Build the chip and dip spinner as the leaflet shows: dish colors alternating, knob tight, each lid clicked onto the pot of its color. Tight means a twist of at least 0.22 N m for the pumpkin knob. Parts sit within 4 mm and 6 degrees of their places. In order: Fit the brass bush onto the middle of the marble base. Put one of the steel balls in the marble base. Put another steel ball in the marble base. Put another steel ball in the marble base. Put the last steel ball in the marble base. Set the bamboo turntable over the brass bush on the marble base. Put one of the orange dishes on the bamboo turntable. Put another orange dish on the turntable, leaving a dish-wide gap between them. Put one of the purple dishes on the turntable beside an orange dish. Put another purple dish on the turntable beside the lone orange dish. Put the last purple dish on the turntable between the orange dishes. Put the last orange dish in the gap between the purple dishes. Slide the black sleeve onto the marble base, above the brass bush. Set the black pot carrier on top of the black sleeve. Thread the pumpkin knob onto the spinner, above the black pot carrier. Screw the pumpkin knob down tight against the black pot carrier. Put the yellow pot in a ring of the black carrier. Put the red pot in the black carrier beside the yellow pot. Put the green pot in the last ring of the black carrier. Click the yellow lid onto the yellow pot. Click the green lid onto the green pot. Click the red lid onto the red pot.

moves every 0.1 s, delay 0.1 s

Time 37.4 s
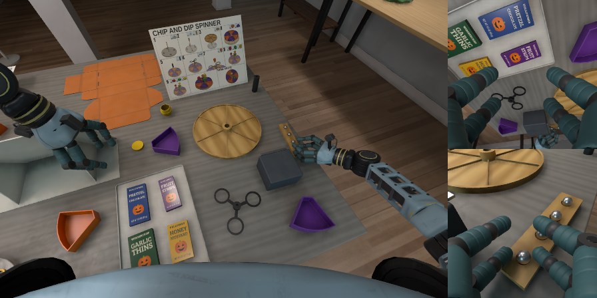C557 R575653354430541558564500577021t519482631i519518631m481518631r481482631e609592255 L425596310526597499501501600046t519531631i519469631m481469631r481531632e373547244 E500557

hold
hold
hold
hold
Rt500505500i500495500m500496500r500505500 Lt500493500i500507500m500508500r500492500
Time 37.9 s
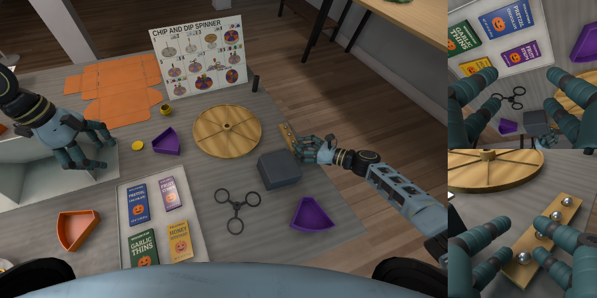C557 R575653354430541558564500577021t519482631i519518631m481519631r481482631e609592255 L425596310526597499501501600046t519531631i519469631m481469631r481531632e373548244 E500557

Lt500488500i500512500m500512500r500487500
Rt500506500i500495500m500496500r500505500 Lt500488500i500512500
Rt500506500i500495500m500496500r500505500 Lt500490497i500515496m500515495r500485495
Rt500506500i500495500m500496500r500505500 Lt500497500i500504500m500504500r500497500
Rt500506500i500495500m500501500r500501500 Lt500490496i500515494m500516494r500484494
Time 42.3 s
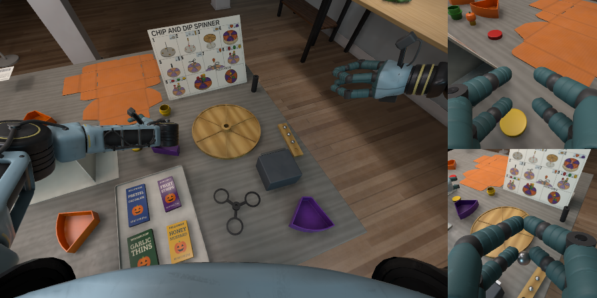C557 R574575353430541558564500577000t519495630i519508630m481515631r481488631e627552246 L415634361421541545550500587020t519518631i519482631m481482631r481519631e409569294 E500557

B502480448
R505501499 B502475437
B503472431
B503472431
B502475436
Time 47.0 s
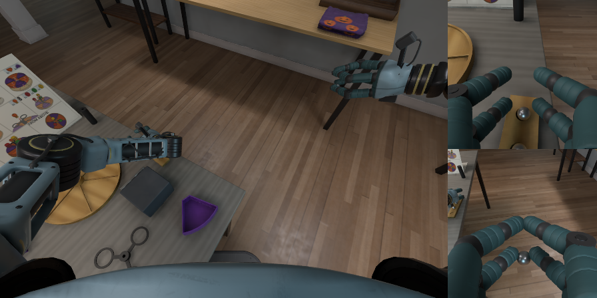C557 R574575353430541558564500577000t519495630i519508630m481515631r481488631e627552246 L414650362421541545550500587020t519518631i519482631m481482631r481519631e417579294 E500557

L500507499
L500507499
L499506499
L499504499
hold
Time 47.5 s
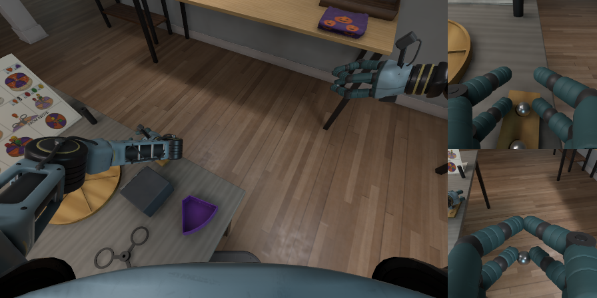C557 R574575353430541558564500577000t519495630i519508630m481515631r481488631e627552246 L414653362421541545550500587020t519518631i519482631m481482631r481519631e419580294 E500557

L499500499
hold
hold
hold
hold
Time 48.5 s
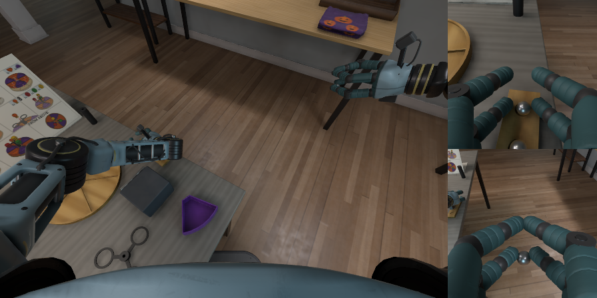C557 R574575353430541558564500577000t519495630i519508630m481515631r481488631e627552246 L414653362421541545550500587014t519515631i519485631m481483632r481518632e419580294 E500557

Lt500495500i500505500r500494500
Lt500495500i500505500r500494500
L499500499t500495500i500505500r500493499
Lt500495500i500505500r500493499
Lt500496500i500505500r500493499
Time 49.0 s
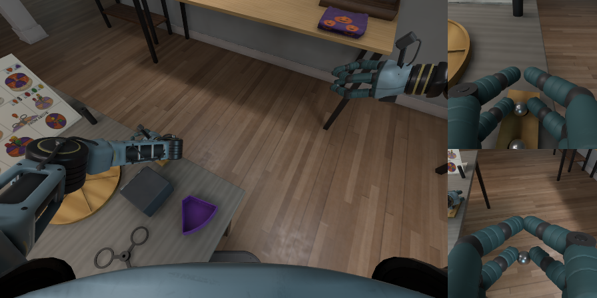C557 R574575353430541558564500577000t519495630i519508630m481515631r481488631e627552246 L414653362421541545550500587001t519508631i519491631m481483631r481513632e419580294 E500557

Lt500498499i500504498m500505499r500494498
Lt500498498i500505497m500506498r500494497
Li500504497
hold
hold
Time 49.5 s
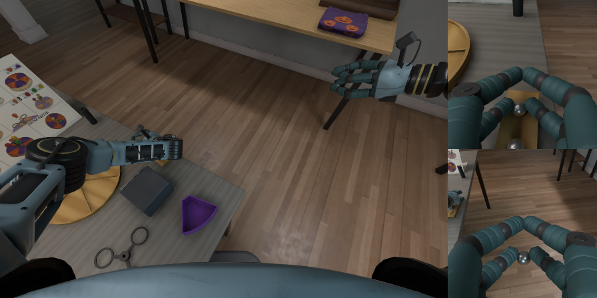C557 R574575353430541558564500577000t519495630i519508630m481515631r481488631e627552246 L414653362421541545550500587000t519506631i519493631m481484631r481510632e419580294 E500557

L499498499
L499488499
L500475499500500499500
L505460495497498494500
L511451488494495487500
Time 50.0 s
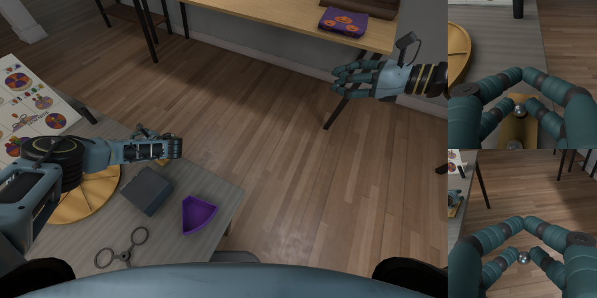C557 R574575353430541558564500577000t519495630i519508630m481515631r481488631e627552246 L414650362421541545550500587000t519506630i519493631m481484631r481510631e417579294 E500557

L520450480489491477500
L527452474486487469500
L533456471484485463500
L535457469484484460500
Rt500501499 L536458468485484459500
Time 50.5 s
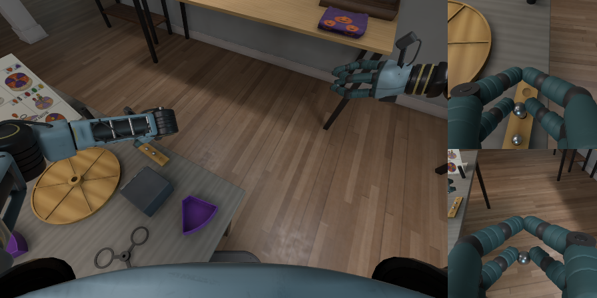C557 R574575353430541558564500577000t519495630i519508630m481515631r481488631e627552246 L422633354433568530539498592000t519506630i519493631m481484631r481510631e404567292 E500557

L536459467487484458500
L535459467489484457500
L535460467490484456500
L533462467492485457500e472492473
L531464468494485459500
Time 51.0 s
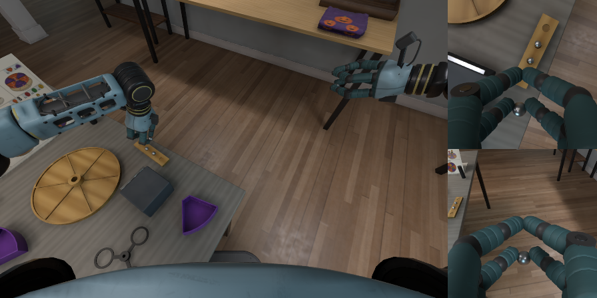C557 R574575353430541558564500577000t519494630i519508630m481515631r481488631e627552246 L438618341478597506518498598000t519506630i519493631m481484631r481510631e394562285 E500557

Rt500502499 L526469473496487465500
L521475478497490472500
L514484486498493481500
Rt500503500i500496499
hold
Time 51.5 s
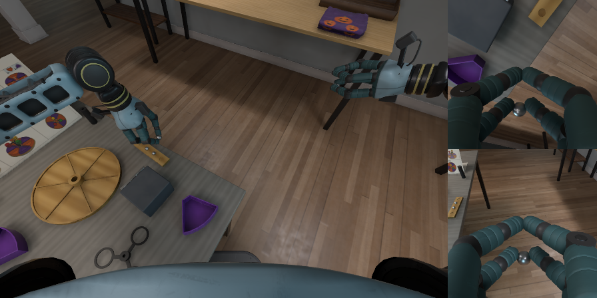C557 R574575354430541558564500577000t519494630i519508630m481515631r481488631e627552246 L449606331522598501501499600000t519506630i519493630m481484631r481510631e385560275 E500557

L501499498
Lt500499500
hold
Rt500502499i500496498 B499501502
Lt500498499 B497503509
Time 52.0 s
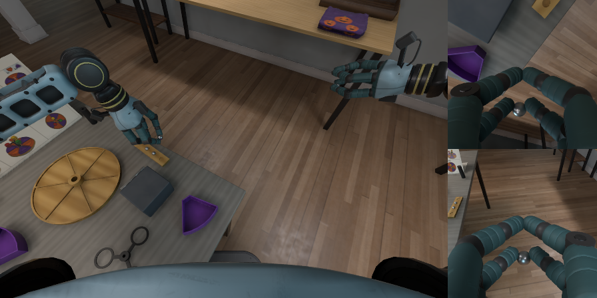C557 R574575353430541558564500577000t519495631i519508631m481515631r481488631e627552246 L450606330526597501500500600000t519507631i519493630m481484631r481510631e384560274 E500557

B494506519
B491509531
B487512542
B483515552
Ri500497498 B480518561
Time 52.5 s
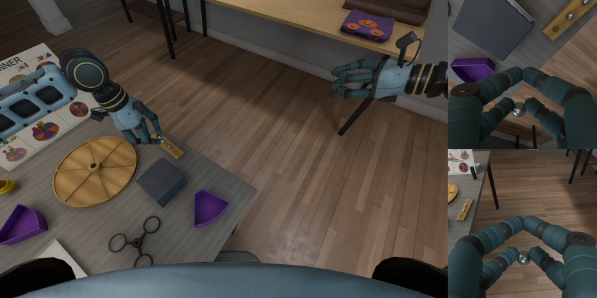C557 R574575353430541558564500577000t519495631i519508631m481515631r481488631e628552244 L450606330526597500500500600000t519507631i519493630m481484631r481510631e385560276 E500557

B478520569
B477522575
Rt500501499 B475523579
B473524582
B472524584
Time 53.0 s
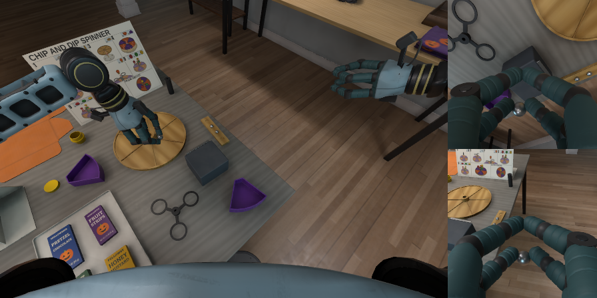C557 R574575353430541558564500577000t519495631i519508630m481515631r481488631e629552243 L450606330526597500500500600000t519507631i519493630m481484631r481510631e387560278 E500557

B473524584
Rt500502499i500497499 B474523582
B475522579
B476521574
B478520568
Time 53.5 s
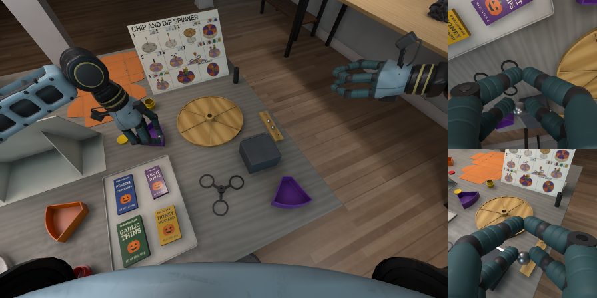C557 R574575353430541558564500577000t519495630i519508630m481515631r481488631e629552243 L450606330526596500500500600000t519507631i519493630m481484631r481510631e387560278 E500557

Ri500496499 B481517560
B484515551
B487512541
B491509530
B495505518
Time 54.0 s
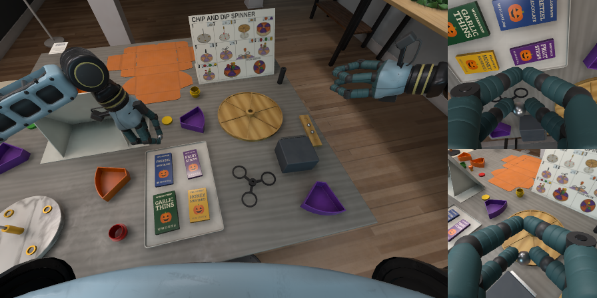C557 R574575354430541558564500577000t519495630i519508630m481515631r481488631e629552245 L450606331526596501500499600000t519507631i519493630m481484631r481510631e386560276 E500557

B498503508
B500503507
B500506515
B500511527
B501516538
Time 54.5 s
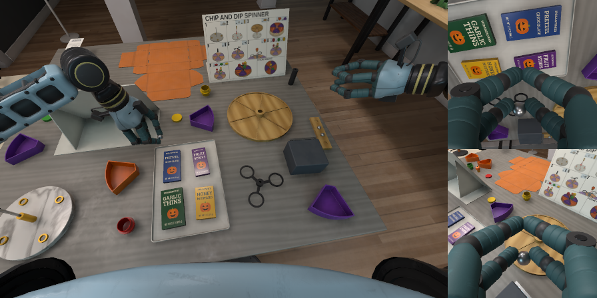C557 R574575354429541558564500577000t519495630i519508630m481515631r481488631e627552245 L449606330526597500500500600000t519507631i519493630m481484631r481510631e384560275 E500557

B501520548
B501523557
B500527566
B500530572
B500532577
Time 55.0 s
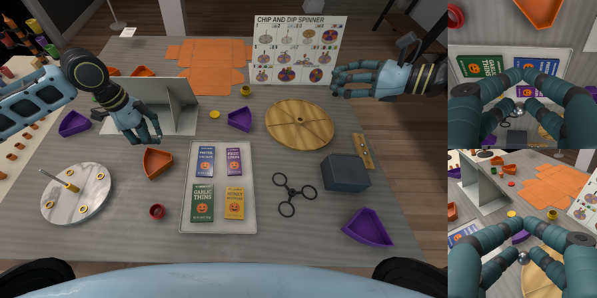C557 R574575353430541558564500577000t519495630i519508630m481515631r481488631e629552242 L450606330526597500500500600000t519507631i519493630m481484631r481510631e386560276 E500557

B500533581
B500534584
B500534585
B500534584
B500533581
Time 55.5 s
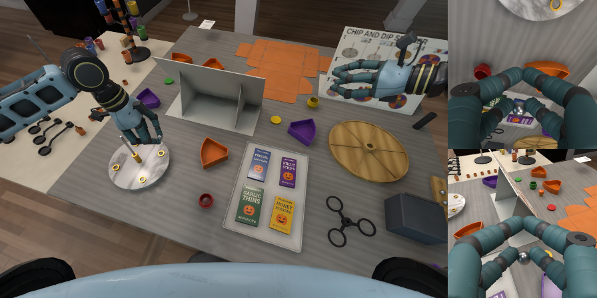C557 R574575353430541558564500577000t519495630i519508630m481515631r481488631e630552241 L450606330526597500500500600000t519507631i519493630m481484631r481510631e387560276 E500557

B500532577
B500529572
B500527565
B500523557
B501520548
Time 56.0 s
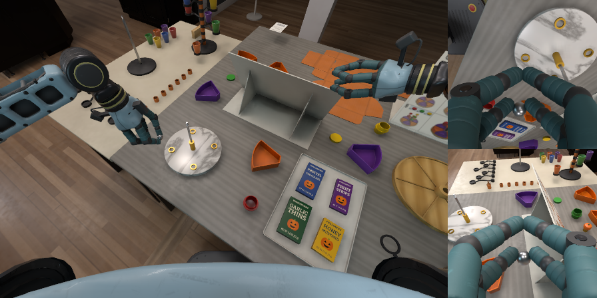C557 R574575353430541558564500577000t519495630i519508630m481515631r481488631e629552243 L450606330526596501500500600000t519507631i519493630m481484631r481510631e387560275 E500557

B501515538
B501511527
B500506516
hold
hold
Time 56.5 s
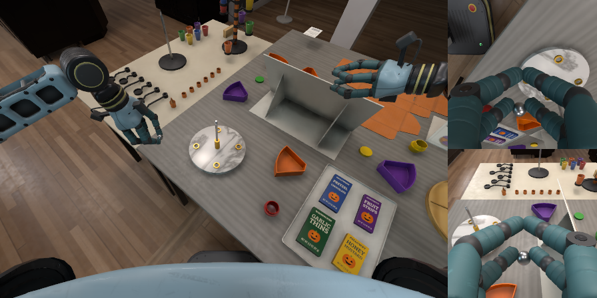C557 R574575353430541558564500577000t519495630i519508630m481515631r481488631e628552245 L450606330526596500500500600000t519507631i519493630m481484631r481510631e385560274 E500557

hold
hold
hold
hold
hold
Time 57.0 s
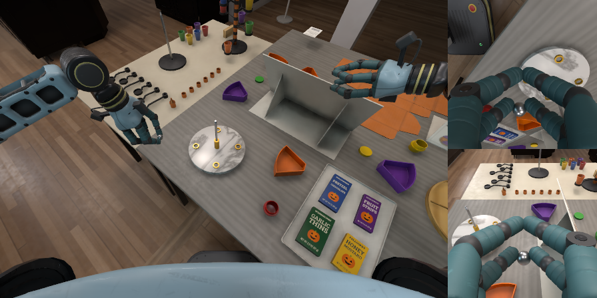C557 R574575354430541558564500577000t519495630i519508630m481515631r481488631e627552246 L450606330526597500500500600000t519507631i519493630m481484631r481510631e384560273 E500557

hold
L507511508500504506500
L513524519500509512500
L523540532501514520500
L529551540503518525500
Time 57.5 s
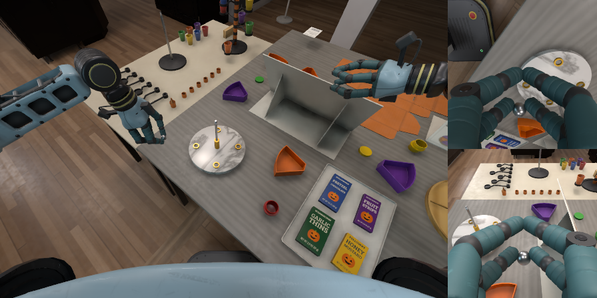C557 R574575354430541558564500577000t519495630i519508630m481515631r481488631e627552246 L452610334520598499505500600000t519507631i519493630m481484631r481510631e387561278 E500557

L533559545505521529500
Ri500497498 L535561546508522531500
L534561545510522530500
L531558541511520528500
Ri500497499 L522552530509515520500
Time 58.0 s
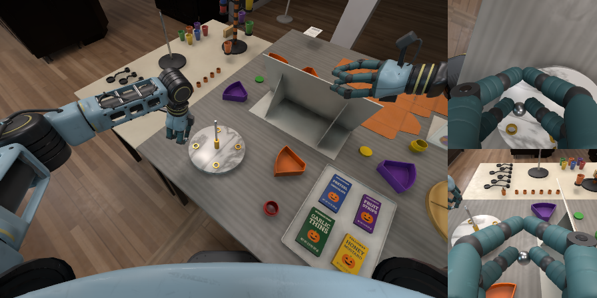C557 R574575353430541558564500577000t519495630i519508630m481515631r481488631e627552246 L464633352482598504532502595000t519507631i519493630m481484631r481510631e414568297 E500557

L513544518507509512500
L505529507505505506500
hold
hold
hold
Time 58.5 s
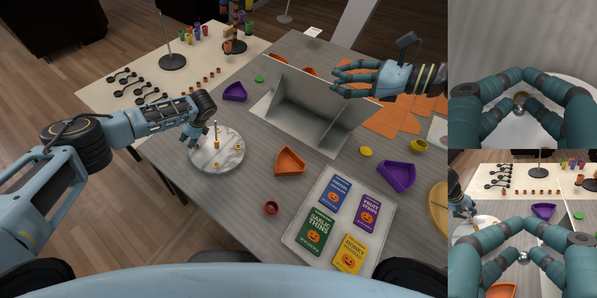C557 R574575353430541558564500577000t519495630i519508630m481515631r481488631e627552246 L468647358469594514542501591000t519507631i519493630m481484631r481510631e431573300 E500557

hold
L499504499
L498509499
L498512499
L499512499
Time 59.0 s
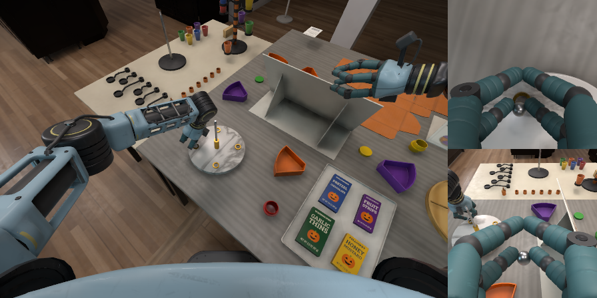C557 R574575353430541558564500577000t519495630i519508630m481515631r481488631e627552246 L468649358468594514542500591000t519507631i519493630m481484631r481510631e431574300 E500557

L499509499
hold
hold
hold
hold
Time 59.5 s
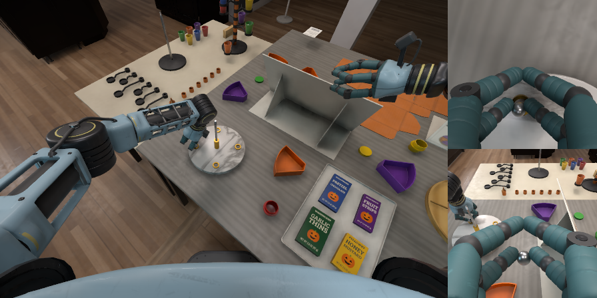C557 R574575354430541558564500577000t519495630i519508630m481515631r481488631e627552246 L468651359469594515542500591000t519507631i519493630m481483631r481509630e433575300 E500557

hold
hold
L499500499500500500500
Ri500496499
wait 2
L499499499
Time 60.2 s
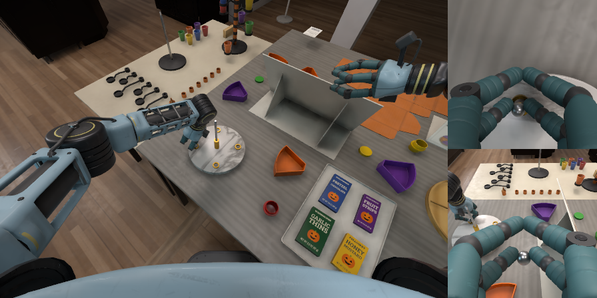C557 R574575353430541558564500577000t519495630i519508630m481515631r481488631e627552246 L468651359469594515542499591000t519507631i519493630m481483631r481509630e432575300 E500557

hold
hold
L499500499
hold
Lt500500499i500502499m500505499r500497499
Lt500505500i500496500m500502499r500502499
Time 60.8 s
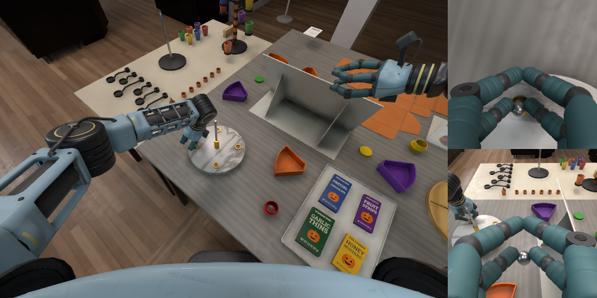C557 R574575353430541558564500577000t519495630i519508630m481515631r481488631e627552246 L468651359469594515542500591000t519507631i519493630m481483631r481510631e432575300 E500557

Lt500510501i500490501m500499500r500507500
Lt500511501i500488501m500498500r500508500
Lr500508500
Li500495500r500504500
hold
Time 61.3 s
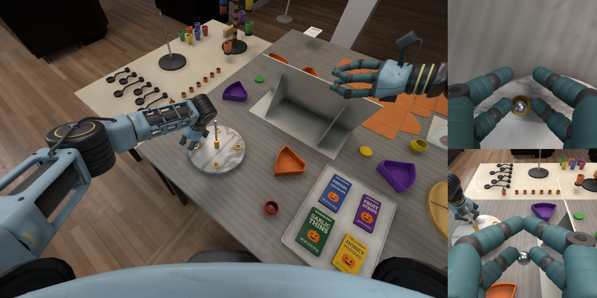C557 R574575353430541558564500577000t519495630i519508630m481515631r481488631e627552246 L468651359469594515542500591019t519518631i519483631m481482631r481518631e432575300 E500557

hold
R492505497499501498500 L499492498
R480513495497502496500 L499480497499500500500
R465525492494503493500 L493463495
R452534490492504491500 L483448492
R444540488490504489500 L471438488
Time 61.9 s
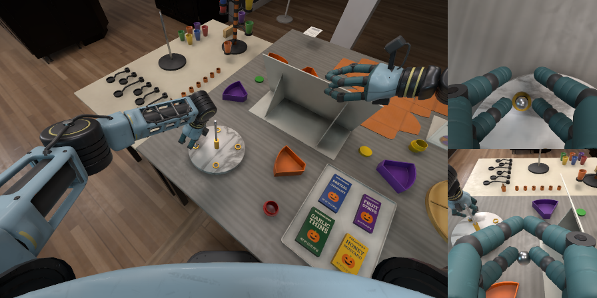C557 R569579353432545558565500576000t519495630i519508630m481515631r481488631e627553246 L467646358469594514542500591021t519519631i519482631m481481631r481519631e430573300 E500557

R438544488489505488500 L459434483
R437545487489506487500 L451433480
R436546488489506487500 L448434478
R436545488489507487500 L446434477
R436546489489507487500 L446434477
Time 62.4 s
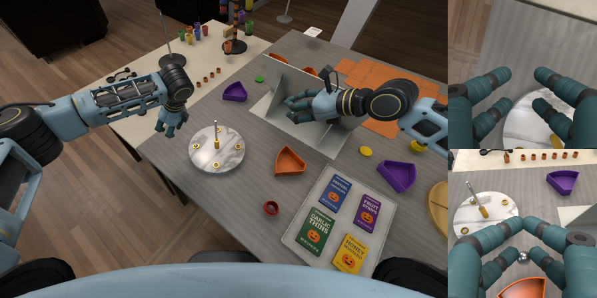C557 R547597348444563554570501572000t519495630i519508630m481515631r481488631e622566257 L453621352469594515543499591021t519519631i519482631m481481631r481519631e410563296 E500557

R436546489488507487500 L446434477e457467473
R436547489488506488500 L446434477e461463471
R436547488487506488500 L448435477
R436548487487506488500i500497498 L450437478
R437548487487506488500 L456445480e476473471
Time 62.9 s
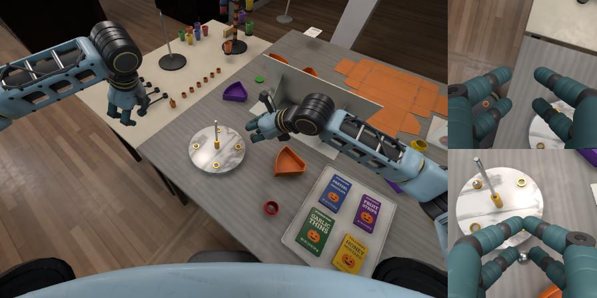C557 R522617344460579545575501566000t519495630i519508630m481515631r481488631e605583274 L433596344469594515543499591021t519519631i519482631m481481631r481519631e392551285 E500557

R437548487487506488500 L463454484e482478476
R439548487487505489500i500497499 L475468488e489482483
R443547488488505490500e431513521 L486481493e495492491
R456544491490504492500
R472540493
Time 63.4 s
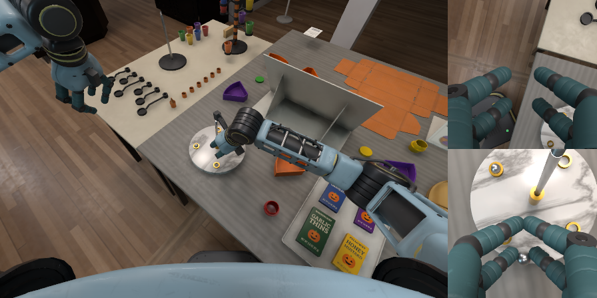C557 R497636340476591532580500560000t519495630i519508630m481515631r481488631e578592286 L419578338469594515542500591021t519519631i519482631m481481631r481519631e385542276 E500557

R488531496
R497519497
hold
hold
hold
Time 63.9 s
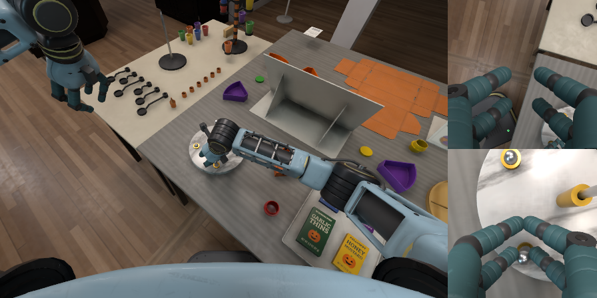C557 R490647338481594528582500558000t519495630i519508630m481515631r481488631e568594287 L419578338469594514542500591021t519519631i519482631m481481631r481519631e385542276 E500557

hold
hold
hold
R503500500 L502499498
L503499498
R503500500
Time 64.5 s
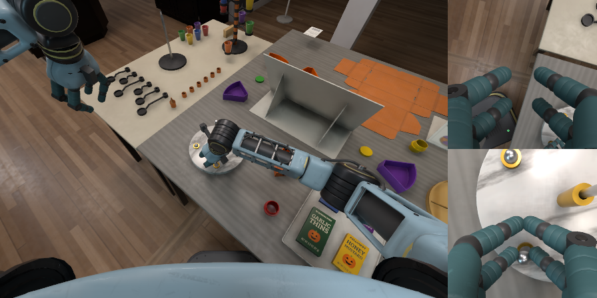C557 R490647338480594528582500558000t519495630i519508630m481515631r481488631e568595286 L419578338469594514542500591021t519519631i519482631m481481631r481519631e385542276 E500557

hold
hold
hold
R501507499i500496499
R501513499
R501514499
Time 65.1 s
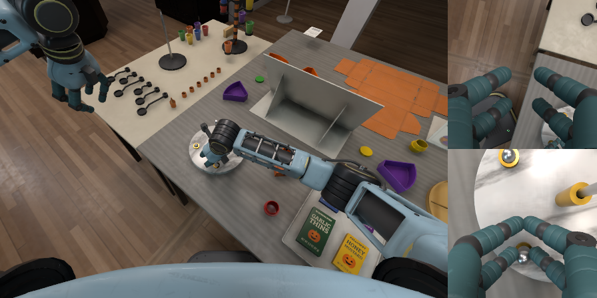C557 R491648339480594528582500558000t519495630i519508630m481515631r481488631e569595286 L419578338469594514542500591021t519519631i519482631m481481631r481519631e385542276 E500557

hold
hold
hold
hold
Rt500498500i500500499m500497499r500502499
Rt500491501i500507500m500501500r500497500
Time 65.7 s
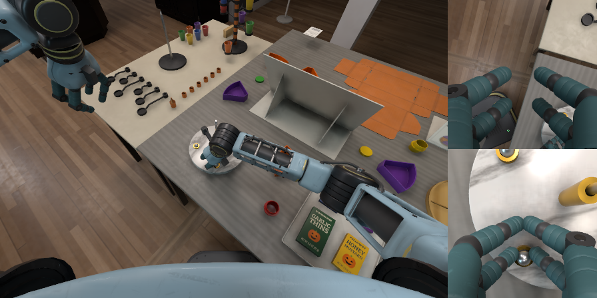C557 R491651339480594528582500558000t519495630i519508631m481515631r481488631e568596286 L419578338469594514542500591021t519519631i519482631m481481631r481519631e385542276 E500557

Rt500488501i500510501m500503500r500494500
Rt500489501i500510501m500504500r500493500
Rt500494500m500504500
Rr500497500
R501499499m500501500r500499500
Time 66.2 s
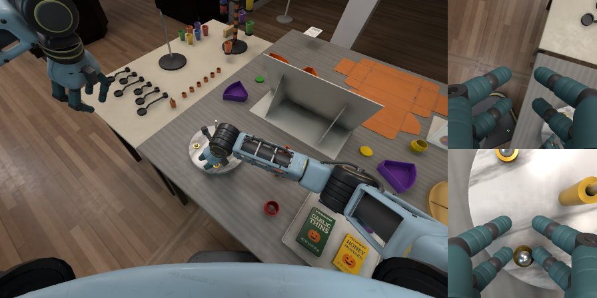C557 R491651339481594528582500558020t519482631i519518631m481518631r481481631e568596286 L419578338469594514542500591021t519519631i519482631m481481631r481519631e385542276 E500557

R501497499
R501485499 L499499500
R503470499 L498499500
R514455497e517487508
R529447495
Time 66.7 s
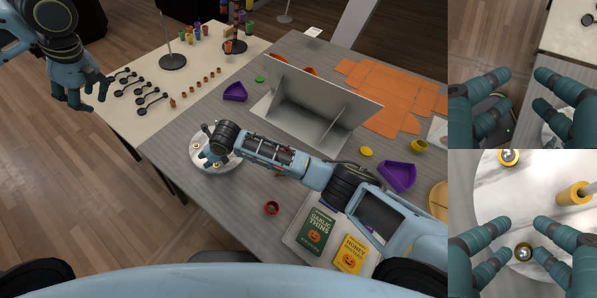C557 R491646338480594528582500558021t519482631i519518631m481519631r481481631e569595286 L419578338469594514542500591021t519519631i519482631m481481631r481519631e385542276 E500557

R546446492
R559447491
R568450489
R571451489
R572451488e557473481
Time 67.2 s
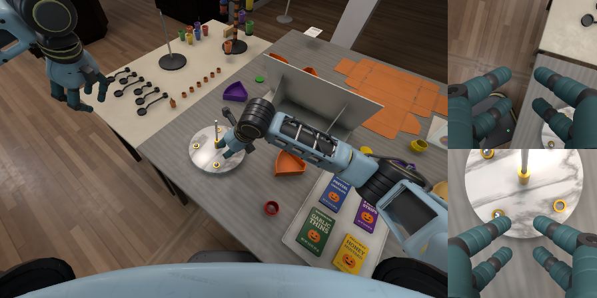C557 R510626336480594529582500558021t519482631i519518631m481519631r481481631e585589285 L418578338469594514542500591021t519519631i519482631m481481631r481519631e385542275 E500557

R572451488e555469478
R572451488e553466474
R572451488e550465470
R572451488e547462466
R571451488e543459462
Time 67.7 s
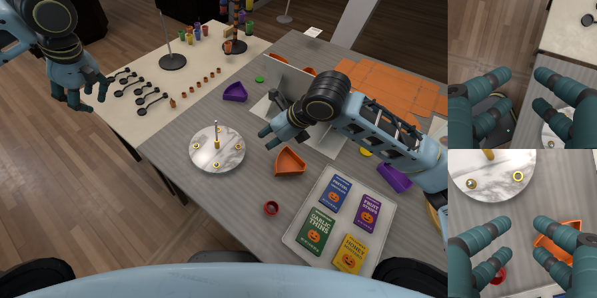C557 R538606331480594529582500558021t519482631i519518631m481519631r481481631e608578275 L418578338469594514542500591021t519519631i519482631m481481631r481519631e385542275 E500557

R571451488
R571451488
R569452489
R565455489
R555461491
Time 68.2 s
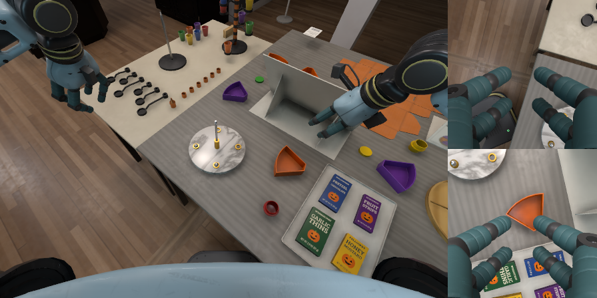C557 R566588327480594529582500558021t519482631i519518631m481519631r481481631e623561258 L418578338469594514542500591021t519519631i519482631m481481631r481519631e384542276 E500557

R544469492
R528479495
hold
hold
hold
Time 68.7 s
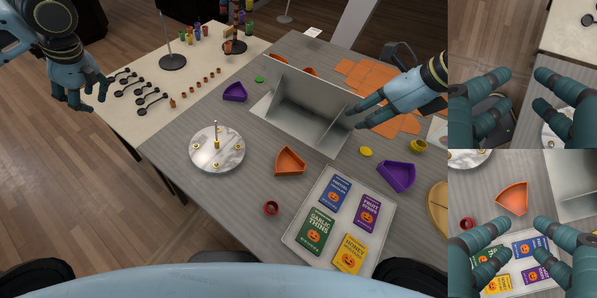C557 R579578325480594528582500558021t519482631i519518631m481519631r481481631e627549247 L418578338469594514542500591021t519519631i519482631m481481631r481519631e384542276 E500557

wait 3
L499500499
R499500498 L498500499
hold
hold
R499500498
